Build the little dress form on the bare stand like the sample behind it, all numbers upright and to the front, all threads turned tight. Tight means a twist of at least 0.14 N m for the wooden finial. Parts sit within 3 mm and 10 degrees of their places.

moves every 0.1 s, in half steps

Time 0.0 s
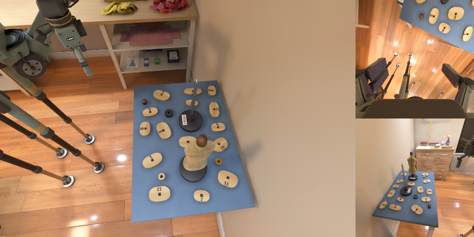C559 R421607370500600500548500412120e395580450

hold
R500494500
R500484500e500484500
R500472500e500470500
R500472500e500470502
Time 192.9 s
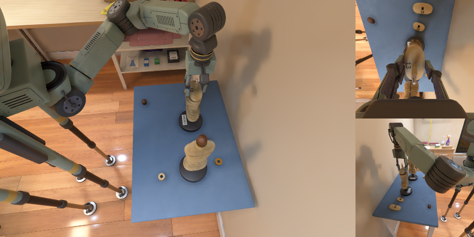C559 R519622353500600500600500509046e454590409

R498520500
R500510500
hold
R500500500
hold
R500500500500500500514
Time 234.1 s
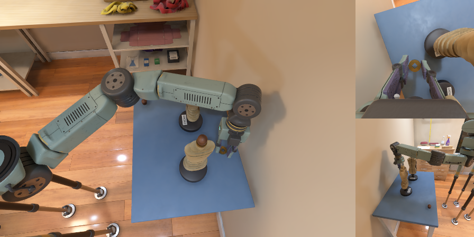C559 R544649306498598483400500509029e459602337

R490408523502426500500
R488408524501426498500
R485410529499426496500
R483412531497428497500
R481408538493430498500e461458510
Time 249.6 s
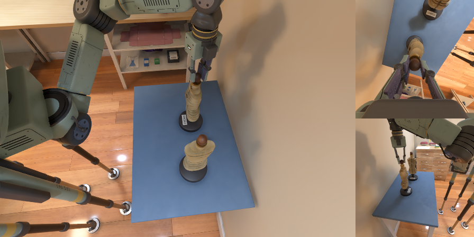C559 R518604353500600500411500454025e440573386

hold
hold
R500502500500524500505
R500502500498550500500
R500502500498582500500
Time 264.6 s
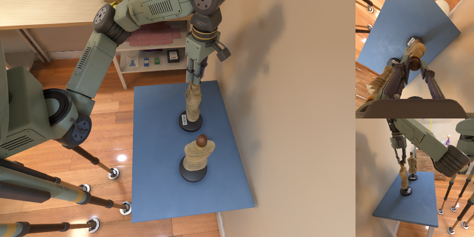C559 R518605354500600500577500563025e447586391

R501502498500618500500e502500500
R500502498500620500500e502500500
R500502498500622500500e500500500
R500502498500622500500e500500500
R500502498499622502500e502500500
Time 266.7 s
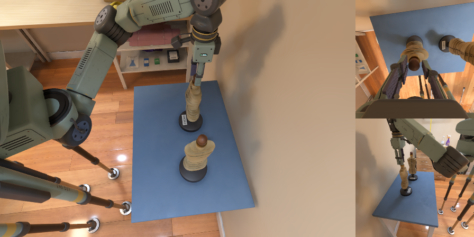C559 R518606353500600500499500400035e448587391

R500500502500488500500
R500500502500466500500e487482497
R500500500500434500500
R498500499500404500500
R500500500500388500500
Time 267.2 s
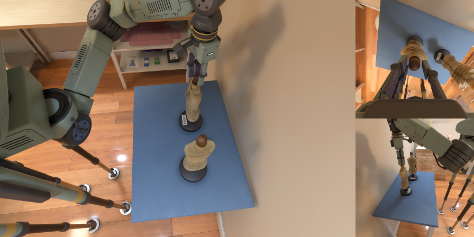C559 R518606353500600500541500409035e445582390

R500500502500380500500
R500498500500380500500e485476489
R500498500500378500500e490486494
R500500500502380500500e495494497
R500500500502380500500e500502502
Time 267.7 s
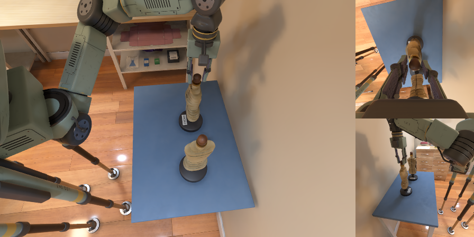C559 R518605353500600500600500493035e441575387

R500500500500378500500e503506503
R500500502500380500500e498498500
R500500502500382500500e498500500
R500500500502380500500e498500500
R500502500502380500500e498498499
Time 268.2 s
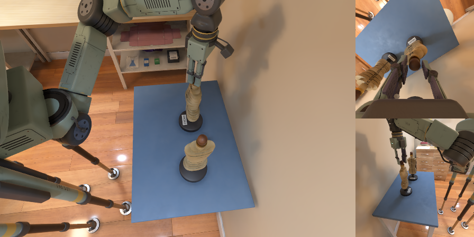C559 R519606354500600500542500591035e441576387

R500500500500382500500e500502502
R500500500500382500500e503506503
R500500500500380500500e498500500
R500500498502378500500e498498499
R498498499502380500500e498498499
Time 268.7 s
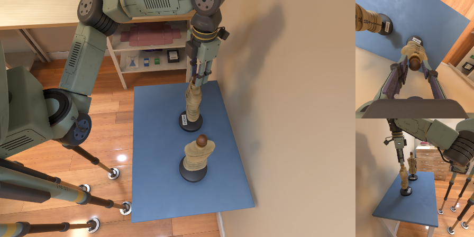C559 R518605353500600500440500580035e441576387

R500500500500380500500e498500500
R500500500500380500500e500504502
R500500500500380500500e502504501
R500500500500380500500e498498499
R500500500500392500500e497494497
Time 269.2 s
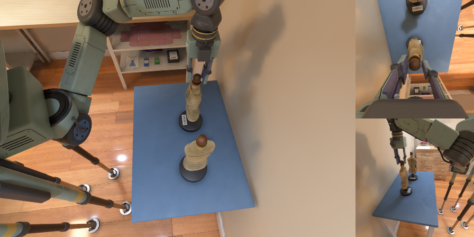C559 R518606353500600500400500495035e441576387

R500500500500416500500e500502502
R500500500500448500485
R500502500500476500500
hold
R500500500
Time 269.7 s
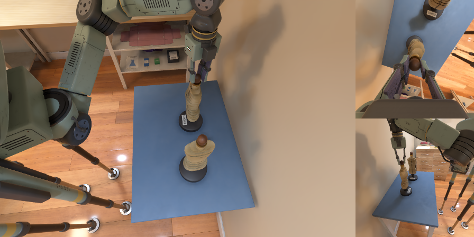C559 R518606353500600500411500454025e440575387

hold
hold
R500500500500514500500
R500500500500536500500
R500500500500564500500
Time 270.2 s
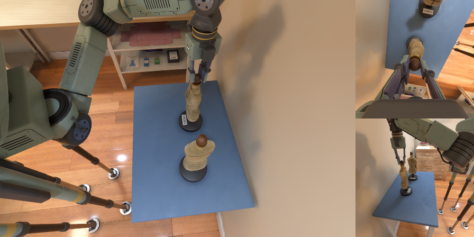C559 R518606353500600500405500470024e441576388

R500500500500594500500e526540514
R500500500500614500500
R500500500500620500500e518528508
R500500500498620500500e509516504
R500500500498622500500e502500500
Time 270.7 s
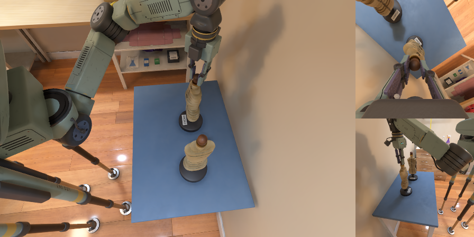C559 R518606354500600500425500566024e446584390

R500500500500618500500e502502501
R500500500500620500500e500500500
R500500500500620500500e498494499
R500500500498620500500e500500500
R500500500500620500500e500498500
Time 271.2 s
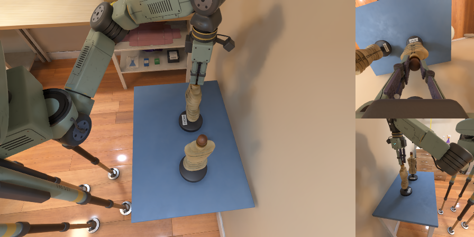C559 R518606354500600500523500597024e446584390

R500500498500620500500e502500500
R500500498500620500500e502502500
R500500498498620500500e500498498
R500500498498620500500e504506501
R500500498500622500500e502498500
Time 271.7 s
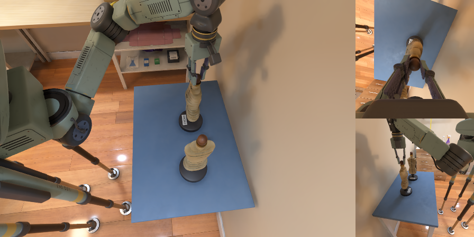C559 R518606354500600500597500525024e446585390

R500500498500622502500e504502499
R500500498500620500500e502500500
R500500498498620500500e500500500
R500500498498620500500e500498500
R500500498500620500500e498494499
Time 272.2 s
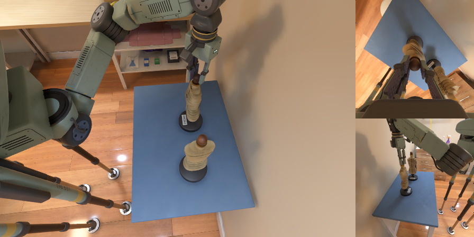C559 R518606353500600500567500426024e446584390

R500500498500620500500e500498498
R500500500500606500500e500498498
R500500500500586502500
R500500500500552500500
R500500500500524500500
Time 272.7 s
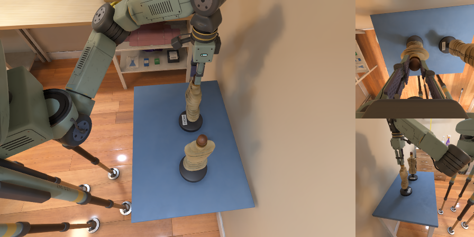C559 R518606353500600500500500400024e447585390

hold
hold
R500500498500500500510
hold
hold
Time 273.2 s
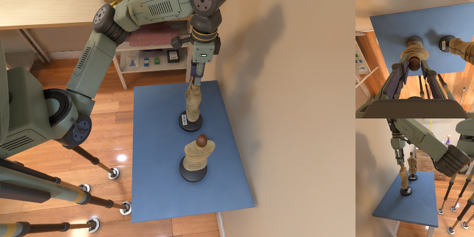C559 R518606353500600500499500400034e447586391

hold
R500500502500496500500
R500500502500476500500
R500500500500452500500e486478495
R500498500500420500500
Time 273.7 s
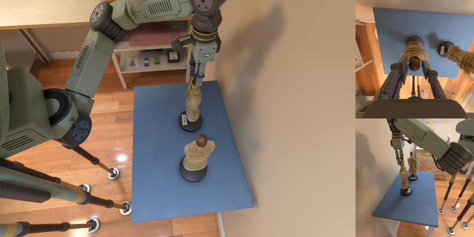C559 R518606353500600500523500403035e446584390

R500498500500396500500
R500500500500382500500
R500500500500380500500e483472490
R500500502500378500500e491488496
R500500502500380500500e496498499
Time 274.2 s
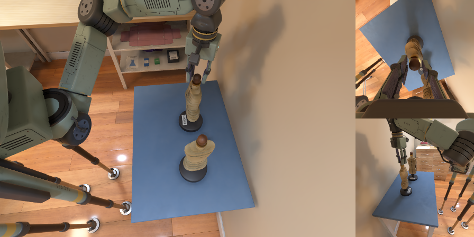C559 R519606353500600500596500472035e441576388

R500500500502380500500e500504502
R500500500502378500500e498498499
R500500500500380500500e498496499
R500500500500378500500e500502502
R500500500500380500500e503506503
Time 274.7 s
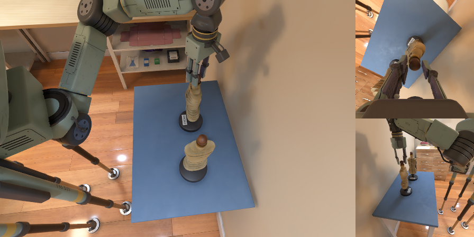C559 R518606353500600500569500572035e441576387

R500500500502380500500e500500500
R500500500502380500500e500502500
R500500500500378500500e498498499
R500500500500380500500e496496499
R498500500502380500500e500500502
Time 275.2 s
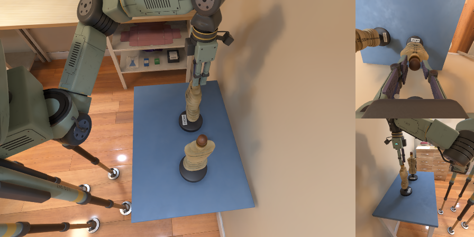C559 R519606354500600500479500598035e441576387

R498500499502378500500e500504502
R500500500500380500500e500502500
R500500500500380500500e502502500
R500500500500378500500e498496499
R500500500500382500500e498496499
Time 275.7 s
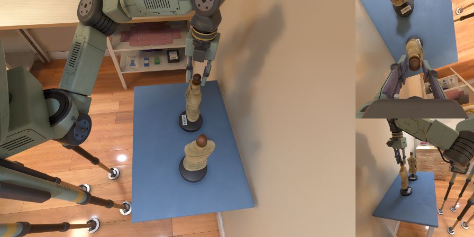C559 R518606353500600500401500516035e441576387

R500500500500382500500e502502501
R500500500500406500500e502502501
R500500500500430500480
R500500500500462500500
hold
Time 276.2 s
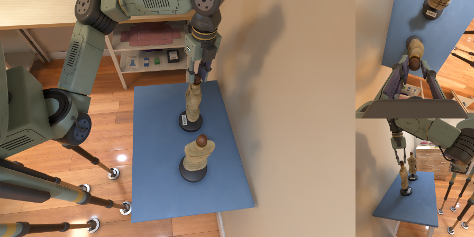C559 R518606353500600500411500454026e440574387

hold
hold
hold
hold
hold
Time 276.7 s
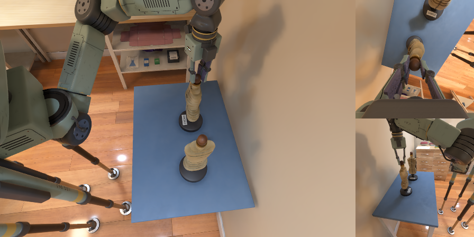C559 R518606353500600500411500454024e440574387

R500500500500504500500
R500500500500522500500
R500500500500548500500
R500500500500580500500
R500500500500602500500e527542516
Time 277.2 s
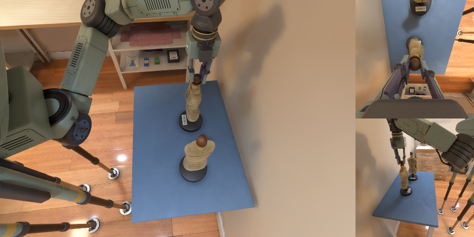C559 R518606353500600500400500496024e442578388

R500502500500614500500
R500502500500616500500e517530508
R500502500500616500500e509516504
R500502500498620500500e500502500
R500504500498618500500e500504502
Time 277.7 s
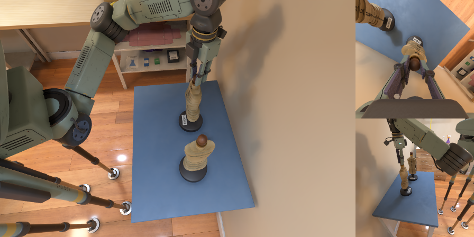C559 R518606354500600500447500585024e446584390

R500504500500620500500e500500500
R502504500500620500500e500502502
R502504500498620500500e500504502
R502504500498618500500e498500500
R500504500498620500500e502506501
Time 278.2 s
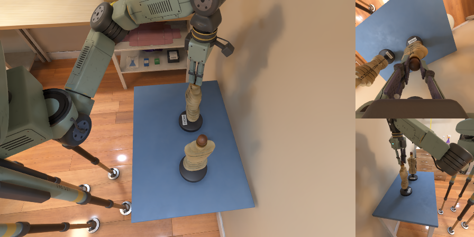C559 R518606354500600500540500592024e446584390

R500504498498616500500e500500500
R501504498498618500500e502504501
R501504498498620500500e500504502
R501504498500616502500e500500500
R500504498500606502500e500496498
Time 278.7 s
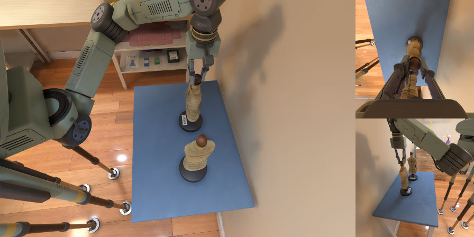C559 R518606354500600500599499511024e446585390

R500504498499596502500
R500504498499584502500e500500500
R500504498499580502500
R500504498500572500500e496496499
R500504498500568500500e493492498
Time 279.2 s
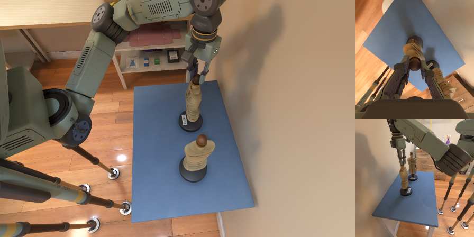C559 R519606354501600500576500435024e446585390

R500504498500564500500
R500504498500562502500e507512504
R500504498499558502500e500498500
R500504498498556500500e496494499
R500504500500554500500
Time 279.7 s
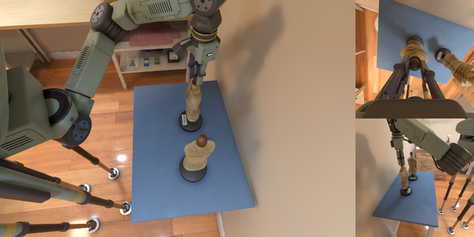C559 R518606353500600500533500406025e446584390

R500502500500550500500
R500502500500548500500
R500502500500544500500e507510502
R502502500500528500500
hold
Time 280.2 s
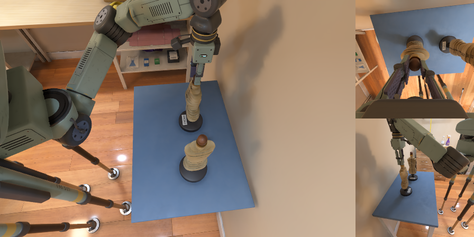C559 R518606353500600500500500400024e448587391

hold
R502502500500518500500e498498500
R502500500500534500500
R500500498500542500500e500500500
R500500498500542500500e498496499
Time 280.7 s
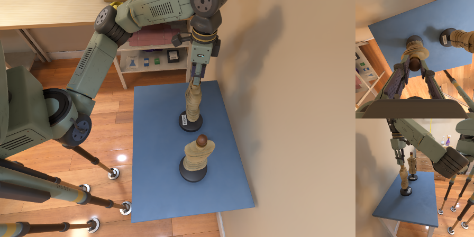C559 R518606353500600500478500402024e448587391

R500500500500530500500
hold
hold
R500500500500500500521
hold
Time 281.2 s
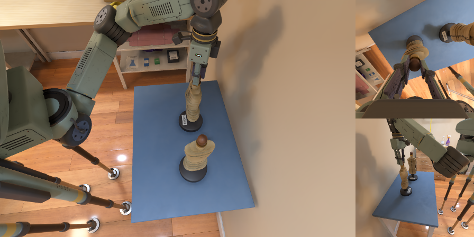C559 R518606353500600500469500405027e448587391

hold
hold
hold
hold
R498498500
R488492503
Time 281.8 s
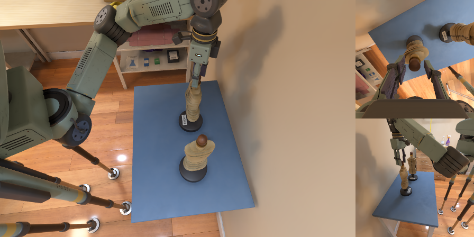C559 R518606353500600500469500405045e448587391

R475482506500500498500e473490507
R461472510497500495500e455486511
R449466511496500491515e445494518
R434466509497500486500e432504524
R420468502496500483500e422510526
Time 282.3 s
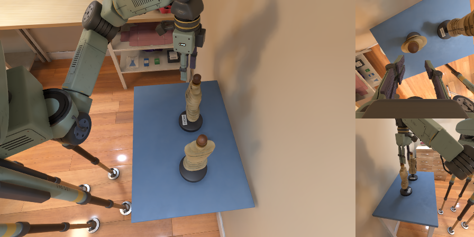C559 R507599356507600498469500405053e436585395

R411480490494500483500e418520527
R410496478495500487500e424524524
R416516472e435526519
R429530473e450526515
R452542481499502502500e462528514
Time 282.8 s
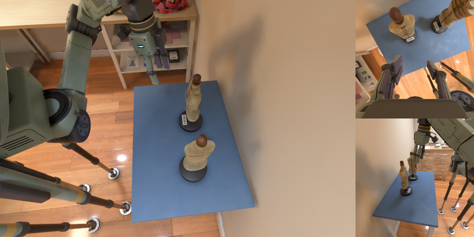C559 R487599351517598496469501405060e417591400

R472548489e463518509
R488542495e466506503
R495532497e471498499
R500516500
hold
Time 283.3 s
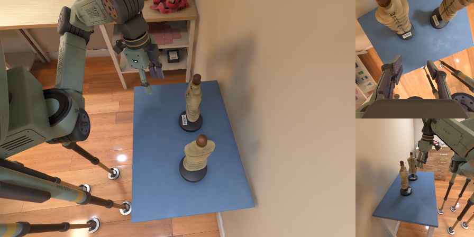C559 R481609349516599495469500405060e410593401

hold
hold
hold
hold
hold
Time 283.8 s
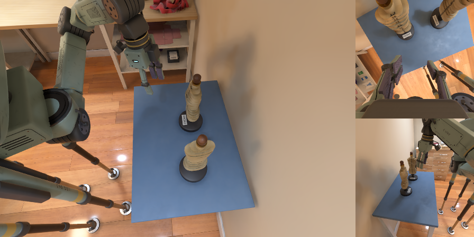C559 R482609349516599495469500405060e410593401

hold
hold
hold
hold
hold
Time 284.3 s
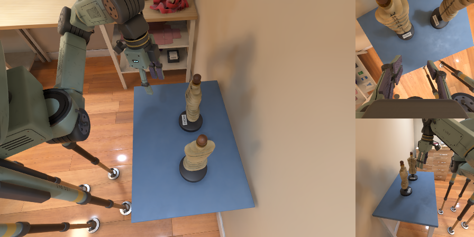C559 R482609349516599495469500405060e410593401

done
